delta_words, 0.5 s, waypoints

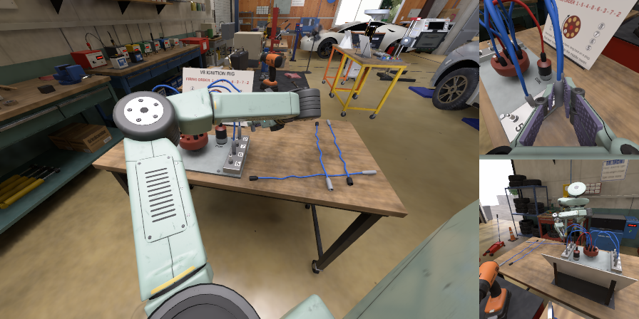R 54 311 573, -47 56 68, 81 -4 59, 16. Base. Head -29 41. Camera 1351, 0 66 75, 100 0 0

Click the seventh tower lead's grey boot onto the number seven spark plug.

R left 59 down 26 away 26 tipaway 16 cw 2 tipleft 13 close 16 B500500500 E500500
